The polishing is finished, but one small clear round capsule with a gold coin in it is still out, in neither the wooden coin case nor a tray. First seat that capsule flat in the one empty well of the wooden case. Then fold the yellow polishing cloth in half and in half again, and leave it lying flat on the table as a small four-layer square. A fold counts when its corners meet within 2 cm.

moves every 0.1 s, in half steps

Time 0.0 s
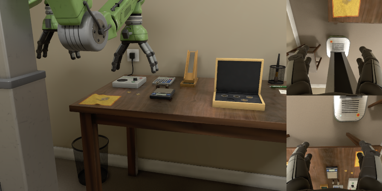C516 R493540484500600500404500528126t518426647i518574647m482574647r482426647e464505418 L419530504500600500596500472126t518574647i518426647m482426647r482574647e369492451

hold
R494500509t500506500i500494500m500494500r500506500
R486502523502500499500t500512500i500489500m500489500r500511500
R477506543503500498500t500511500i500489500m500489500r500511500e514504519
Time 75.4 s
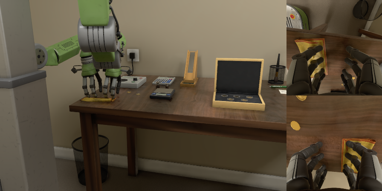C516 R461584563487599508482505402060t518462647i518538646m482538647r482462647e469527480 L438584567514599503517495598060t518538646i518462647m482462646r482538647e395529497

R501500497 L489498502
L489498502
L489500502
R499498498 L491498501
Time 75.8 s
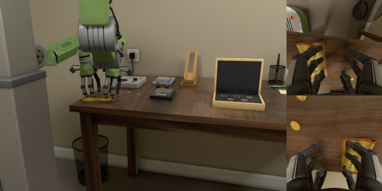C516 R461584562487599508482505402060t518462647i518538646m482538647r482462647e469527480 L436584568514599503517495598060t518538646i518462647m482462646r482538647e394529497

R499488498 L494488499
R500476496 L498476497
R500464486 L500466488
R500456477 L499460479
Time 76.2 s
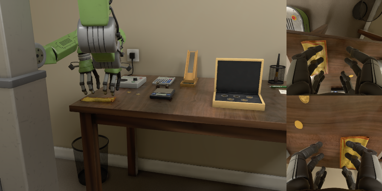C516 R461580561487599508482505402060t518462647i518538647m482538647r482462647e469527479 L435580567514599503517495598060t518538646i518462647m482462646r482538647e393528496

R498462475 L499464479
R497470480 L499474484
R498484489 L499486491
hold
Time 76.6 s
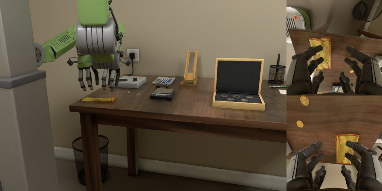C516 R461573557487599508482506402060t518462647i518538647m482538647r482462647e469527477 L435574564514599503517495598060t518538646i518462647m482462646r482538647e393527494

hold
hold
hold
R498498482499502503500t500503500i500497500m500497500r500503500 L499498494502508499500t500497500i500503500m500503500r500497500
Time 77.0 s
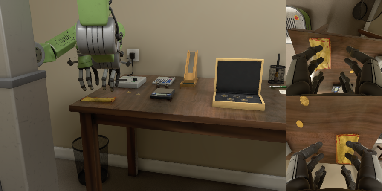C516 R461573557487599508482505402060t518462647i518538647m482538647r482462647e469526477 L435574564514599503517495598060t518538646i518462647m482462646r482538647e393527494

R498500466497506507500t500509500i500492500m500492500r500509500 L495498489500520500500t500492500i500508500m500508500r500492500
R498500452497510511500t500512500i500488500m500488500r500512500 L492498484500534500500t500488500i500512500m500512500r500488500
R496500444497510514500t500512500i500488500m500488500r500512500 L490500480500544500500t500488500i500512500m500512500r500488500
R495502451497510511500t500504499i500494499m500494499r500506499 L489500479500550500500t500488500i500512500m500512500r500488500
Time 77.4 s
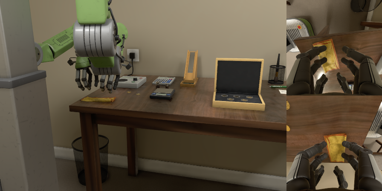C516 R460574547479598507475501403035t518475647i518527647m482526647r482474647e470530469 L434574560515599499544495590035t518525646i518474647m482474646r482526647e392527493

R498500466498508508500t500514496i500480494m500480494r500520494 L489500479501554502500t500498500i500504499m500503500r500496499
R498500482t500501500i500497500m500497500r500502500 L491502482502554503500t500488496i500518494m500517495r500482494
Rt500509498i500489497m500489497r500512497 L495504484500552504500t500497500i500504500m500503500r500496500
Rt500495502i500506503m500507503r500493503 L494504487503552505500t500495499i500507498m500507498r500493498
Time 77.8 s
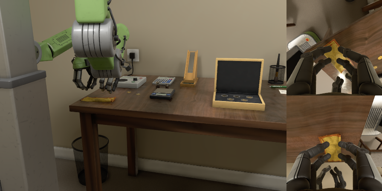C516 R459574544477597507472500404018t518482645i518517644m482516644r482484645e471532465 L432575557511599495576495565016t518517645i518485645m482484645r482515645e391525492

Ri500505502 L495506489505554508500t500487495i500519492m500519492r500482492
L496506486505554508500t500499500i500501500m500501500r500499500
L496506486505552508500t500492498i500511497m500511497r500489497
L494506487505552508500t500508504i500487506m500489505r500512505
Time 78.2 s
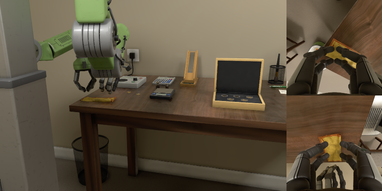C516 R459574544477597507472500404029t518477647i518522647m482523647r482478647e471532465 L431577554502600496595499530000t518510643i518494642m482493643r482507642e392523490

L495506489504554507500r500510504
L495508489504552507500
L495506489504548507500
L495506489503538505500
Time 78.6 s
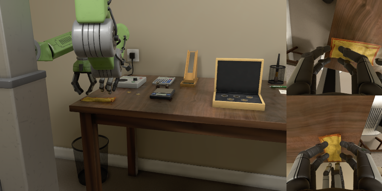C516 R459574544477597507472500404029t518477647i518523647m482523647r482477647e471532465 L430578552496600499600504492019t518517646i518483647m482483646r482518646e392523487

L497502492502526503500
L500500496502514503500e500494496
hold
hold
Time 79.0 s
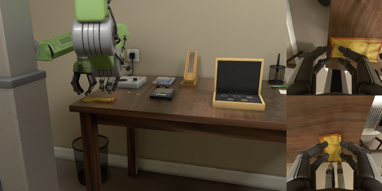C516 R459574544477597507472500404029t518477647i518523647m482523647r482477647e471531465 L429579552494600501598506483019t518517646i518482647m482482646r482518647e392522486

L499500498
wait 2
L498508501
L498518501
L498522501
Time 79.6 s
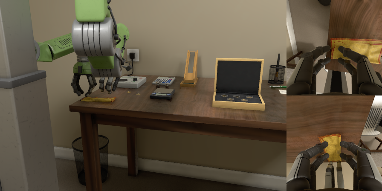C516 R459574544477597507472500404029t518477647i518523647m482523647r482477647e471532465 L429580552494600501598506483019t518517646i518482647m482482646r482518647e392523486

L500520500
L499518498
L496514498t500503500i500497500m500497500r500503500
L488506503500506496500
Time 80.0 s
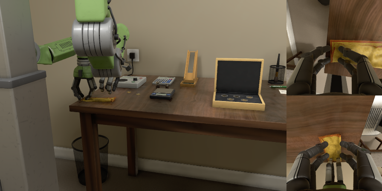C516 R459574544477597507472500404029t518477647i518523647m482523647r482477647e471532465 L429585552494600501598506483020t518518646i518482647m482482646r482518647e392524486

L478502507499510494500t500503500i500497500m500497500
R489502502 L474502507499512494500
R479504504 L474502507499512491500r500501500
R471504506 L472504508497510483500
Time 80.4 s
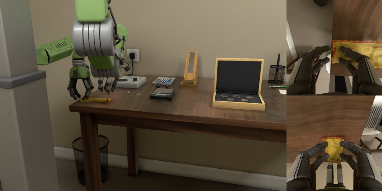C516 R457575544477597507472500404029t518477647i518523647m482523647r482477647e470532465 L424585554500600500597500475026t518521646i518479647m482479646r482521646e389525485

R468504509 L472506508493506474500
R461506510 L476508508490502466500
R458508512 L480510506488502462500
R460506511 L485512502489500460500
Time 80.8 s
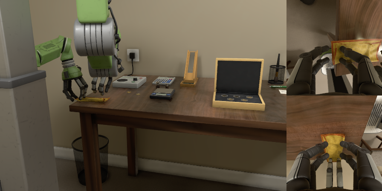C516 R449576547477597507472500404029t518477647i518523647m482523647r482477647e467532468 L420587556524597493593475473026t518521647i518479647m482479646r482522647e383527486

R469506507e493498507 L487512501489500460500e476530510
R482502504 L491508501492500472500r500498500
R491500501 L497504499495500484500r500497500
R496498500 L501502497496500490500r500496500
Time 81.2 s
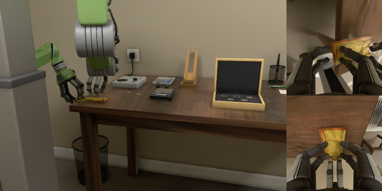C516 R444577548477597507472500404029t518477647i518523647m482523647r482477647e466531469 L418588556545589487585453475026t518521647i518479647m482479646r482523647e379532488

R497500499 L501504497497500492500r500496500
R496500500 L501502497497500492500
R496500500 L500506500497500492500
R496500500 L500508500497500492500r500497499
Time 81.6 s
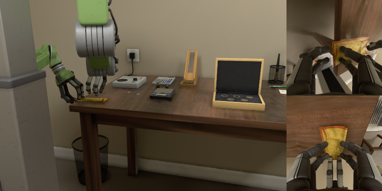C516 R443577549477597507472500404029t518477647i518523647m482523647r482477647e465531469 L419589556550585485582447476026t518521647i518479647m482479646r482522647e378539489

R496500500 L499504498499500491500r500496499
L500500496
hold
Lr500496499
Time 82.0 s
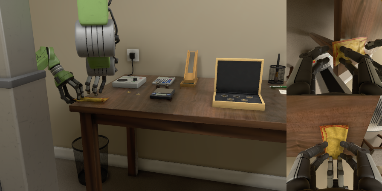C516 R443578549477597507472500404029t518477647i518523647m482523647r482477647e465531469 L419589556554583484579444477026t518521647i518479647m482479646r482522647e377544489

hold
hold
L500500500
hold
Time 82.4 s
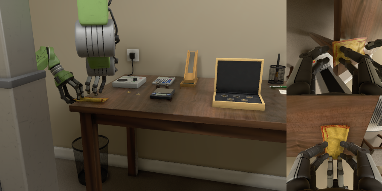C516 R443577549477597507472500404029t518477647i518523647m482523647r482477647e465531469 L419589556554583484579444477026t518521647i518479647m482479646r482521647e377544489

hold
R503512493t500502500i500498500m500498500r500503500
R506522491t500503499i500496499m500496499r500505499
R506524491t500506498i500491497m500490497r500510497
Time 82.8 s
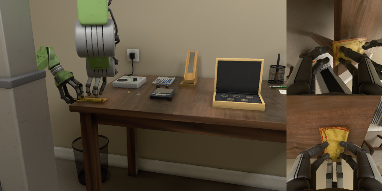C516 R443580548477597507472500404026t518479646i518521647m482522647r482479647e465532468 L419589556554583484579444477026t518521647i518479647m482479646r482521647e377544489

R504518495t500501499i500498499m500497499r500503499 Lt500497500i500503500m500502500r500496500
R501516497t500504499i500494498m500493498r500507498 L502498499t500495500i500506500m500505500r500495500
R499514498t500498502i500503502m500504502r500495502 L503496498
R499508498 L505496497t500495500i500506500m500505500r500494500
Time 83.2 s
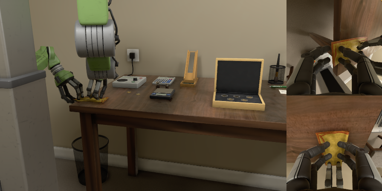C516 R444584548477597507472500404018t518482645i518516645m482515645r482485645e465534467 L419588556554583484579444477018t518517647i518483647m482483646r482519647e378544489

R502502499i500504502 L505496497t500495500i500506500m500505500r500494500
Rr500498500 L505496497t500495500i500506500m500505500r500494500
Ri500502501 L505496497t500495500i500506500m500505500r500494500
Ri500503501 L505496497t500495500i500506500m500505500r500493499
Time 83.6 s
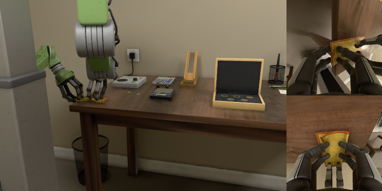C516 R444584548477597507472500404021t518481647i518518646m482520647r482480647e465534467 L420587556554583485580444477006t518512647i518490647m482488647r482514647e378544489

Rt500498500 L505496497t500495500i500506500m500505500r500493499
L505498497t500494500i500506500m500505500r500493499
L503498498t500494499i500507499m500505500r500494499
Ri500503501 Lt500493499m500505500r500494500
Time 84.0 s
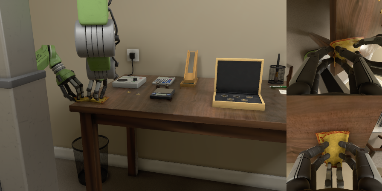C516 R444584548477597507472500404023t518479647i518519646m482520647r482480646e465534467 L421587555554583484579444477000t518509648i518493648m482493647r482509647e378544489

Rt500501500i500504501 L502498499t500498498i500505498m500506499r500493499
L503490498502500503500t500498498m500507499r500498499
L503480498504500507500t500492497i500511495m500509496r500491496
L505470497504500510500t500487495i500517492m500515492r500485492
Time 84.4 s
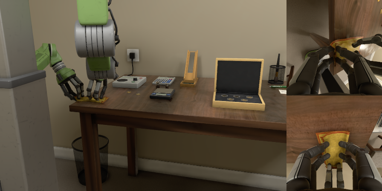C516 R444584548477597507472500404023t518480646i518519646m482520647r482480646e465534468 L421585555552584486581446476000t518509648i518494648m482494648r482510648e379544489

Ri500504501 L507466496502500511500t500483493i500522489m500519489r500479489
L513464494503500512500
L517464494503500512500
Ri500504501 L522464493505500511500
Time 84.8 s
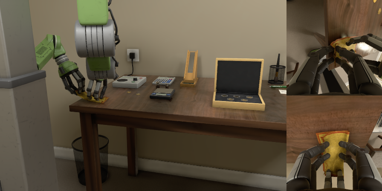C516 R444584548477597507472500404023t518481646i518520646m482520647r482480646e465534468 L423578555544589488585454475000t518508648i518493648m482494648r482509648e381542489

L525464491505500511500
Ri500504501 L529470489503502512500
L533474489503502512500
Ri500504501 L533478489503500512500
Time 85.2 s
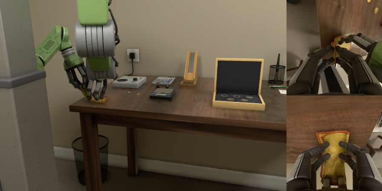C516 R444584548477597507472500404023t518481646i518520646m482520647r482480646e465534468 L429571553536593490589463473000t518508648i518493648m482493648r482509648e385540490

Re500498500 L533482489502500511500e522500510
L531488490504500510500e520498506
L527492490503500508500
Rt500499500 L515494493
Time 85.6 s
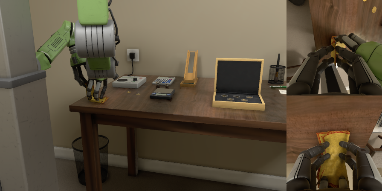C516 R444584548477597507472500404024t518481646i518521646m482520647r482480646e466533467 L435569551528596492592471473000t518508648i518493649m482493648r482509648e389539491

hold
hold
hold
Ri500502501
hold
hold
hold
hold
Ri500501501
hold
hold
hold
hold
hold
Ri500501501
hold
hold
hold
Ri500500501
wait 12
Ri500499500
Ri500499500
hold
hold
hold
hold
hold
hold
hold
hold
hold
Ri500500499
hold
hold
